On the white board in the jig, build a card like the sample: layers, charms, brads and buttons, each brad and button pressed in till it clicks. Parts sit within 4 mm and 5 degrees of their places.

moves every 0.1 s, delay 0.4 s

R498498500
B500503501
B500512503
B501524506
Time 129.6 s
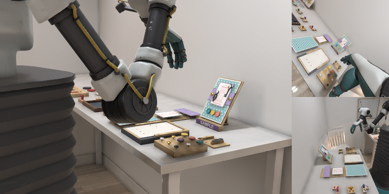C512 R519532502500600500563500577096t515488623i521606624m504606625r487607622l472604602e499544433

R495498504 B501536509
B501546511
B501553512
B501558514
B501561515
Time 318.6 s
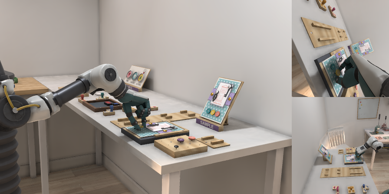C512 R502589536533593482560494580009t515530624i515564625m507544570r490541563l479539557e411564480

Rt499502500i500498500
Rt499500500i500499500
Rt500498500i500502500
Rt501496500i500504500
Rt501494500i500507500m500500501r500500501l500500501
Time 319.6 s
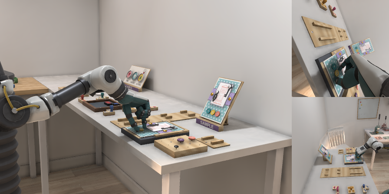C512 R502589536533593482560494580016t515525625i515569626m507544571r490541563l479539557e411564480

R499494501r500500501
R499486501
R507480496502499499500
R519480487507497497500
R532485478511495496500
R540491473513494496500
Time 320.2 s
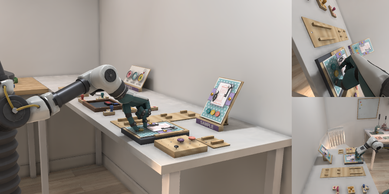C512 R502587536533593482560494580019t515523625i515571626m507543574r490540566l479539560e411564480

R545494471510494496500
R546495472503495497500
R543495476495497499500
R537497481490499501500
R530499485488500502500
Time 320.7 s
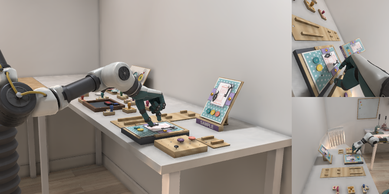C512 R520581526539592500553478582019t515523625i515571626m507543574r490540566l479539560e425550460

R525499487488501502500
R520499489490501501500
R515500491492500501500
R510503494494500501500
R504506498
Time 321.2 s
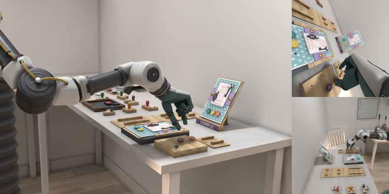C512 R539581515537592487551492586019t515523625i515571626m507543574r490540566l479539560e437545469

R500508500
R499505500
R499501500
hold
hold
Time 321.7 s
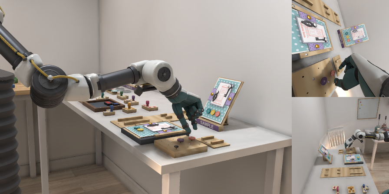C512 R544584513536591479551500586019t515523625i515571626m507543574r490540566l479539560e441544476

R498498500
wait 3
R499503500499499500500
R499508500
R499510500
R499508500
R499505500500500499500
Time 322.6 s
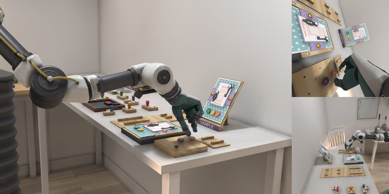C512 R544585512536591479551500586019t515523625i515571626m507543574r490540566l479539560e440544477

R499502500
hold
hold
hold
hold
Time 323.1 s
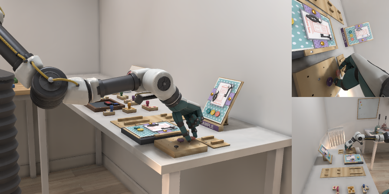C512 R544590512537591479550500586019t515523625i515571626m507543574r490540566l479539560e440545478

hold
Rt500506500i500494500
hold
Ri500494500
Rt500505500i500494500
Rt500505500
Rt500501499i500496499
Rt501502499i501496498m500500499r500500498l500500499
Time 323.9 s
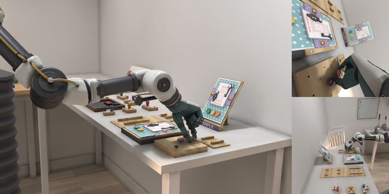C512 R545590512537591478551500586011t515528625i515565626m507543574r490540566l479539560e440545479

Rm500500498l500500498
R498495500t500503499m500500497r500500497
R498488500l501500498
R494483502
R487481506
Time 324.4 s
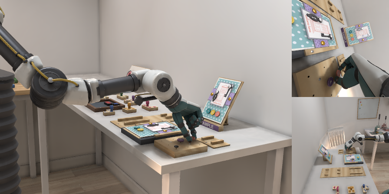C512 R545590512537591479551500586010t515529624i515563625m507544573r490540565l478539559e440545479

R476485511500501500500
R464491516500502500500
R456496520500502500500
R455498521500502500500
R457498520500502501500
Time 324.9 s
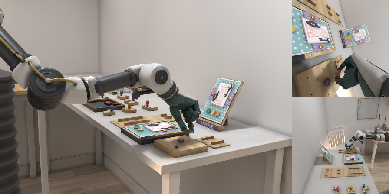C512 R540584514537590478551500586010t515529624i516563625m507544571r490540563l479539557e437546474

R461499518500502501500
R466499515
R470499514500501500500
R475498512500501500500
R479498510
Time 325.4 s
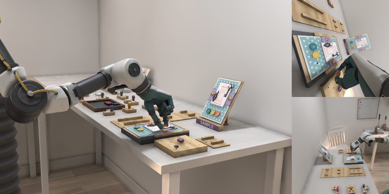C512 R518583524536590477554500584010t515529624i516563625m507544571r490540563l479539557e425555470

R485500507500501501500
R491505504
R496506502
R498505501
hold
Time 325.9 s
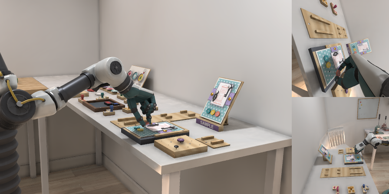C512 R506583529535591477556500583010t515529624i516563625m507544571r490540563l479539557e416560473

R500500500
hold
hold
R499498501
hold
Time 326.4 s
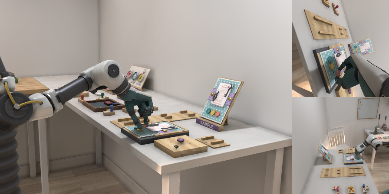C512 R505586529535591476556500583010t515529624i516563625m507544571r490540563l479539557e415561474

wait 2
R499499501500499499500
R500499501500497499500
R500499501500497500500
R500499501500497500500
R499500501
R498501501
hold
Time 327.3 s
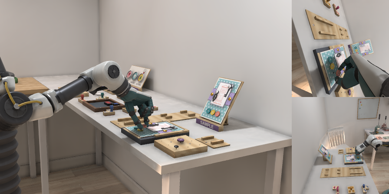C512 R505586530536591478553500584010t515529624i516563625m507544571r490540563l479539557e415561474

hold
hold
R500499500
hold
hold
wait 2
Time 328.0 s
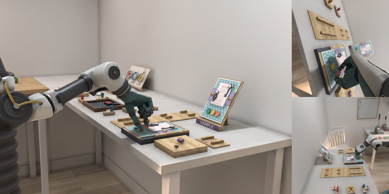C512 R505586530536591478552500585010t515529624i516563625m507544571r490540563l479539557e415561473

R498499500
R498500500
R498501500
R499502501
R499502501
R499502501t502503500m500500499
R499503500
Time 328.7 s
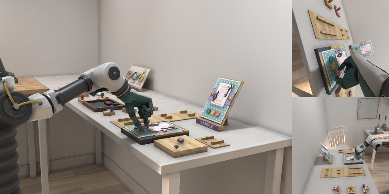C512 R505587530536591478552500585010t515529624i516563625m507544571r490540563l479539557e415561473

R499502500
hold
hold
hold
R499495500t499503499i500498500
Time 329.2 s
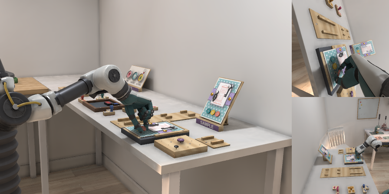C512 R505589530536591478552500585009t516529625i516563625m507544570r490540563l479539557e414561473

R499492500499500499500
R500493500498500497500
R500496501497500495500
R500498501496500495500
R500498500496500494500
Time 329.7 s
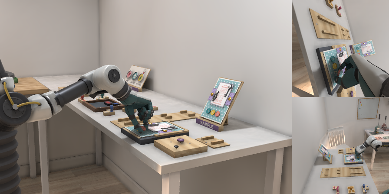C512 R505588530537590478552500585009t516530624i516563625m507544570r490540563l479539557e414561473

R500498500497500494500
R500499500497500494500
R500499500496500495500
R500498500496500495500
R500498501496500494500
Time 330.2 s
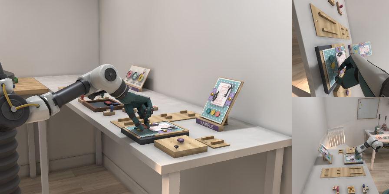C512 R506587529545585473552500585009t515530624i515563626m507544570r490540563l479539557e411563476

R500499500496500494500
R500499500497500495500
R500499500498500496500
R500500500498500497500
R500501500
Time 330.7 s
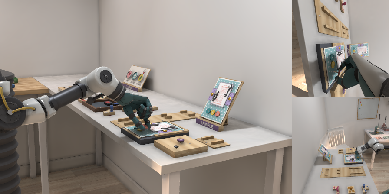C512 R507587529553578468552500585009t515530624i515563626m507544570r490540563l479539557e407565479

hold
R499499501
R499499501
hold
hold
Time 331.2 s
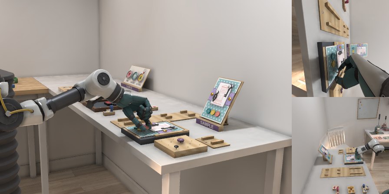C512 R507587529556575466552500585009t515530624i515563626m507544570r490540563l479539557e406566480

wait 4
R500499501
hold
hold
hold
R498498501
hold
R498500501
R499501501
R499501501
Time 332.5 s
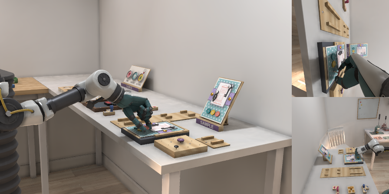C512 R507588529556575466552500585009t515530624i515563626m507544570r490540563l479539557e406566481

R499501500
R499500500
hold
hold
hold
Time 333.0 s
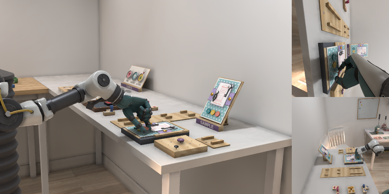C512 R507589529556575466552500585009t515530624i515563626m507544570r490540563l479539557e405566481

hold
R499498501
R498499501
R497499502
R497500502
R497500501
R497500501
R497500501
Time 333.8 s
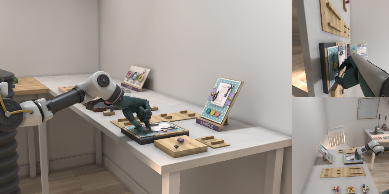C512 R507589530556575466552500585009t515530624i515563626m507544570r490540563l479539557e405566481

R498500501
R498500501
hold
hold
hold
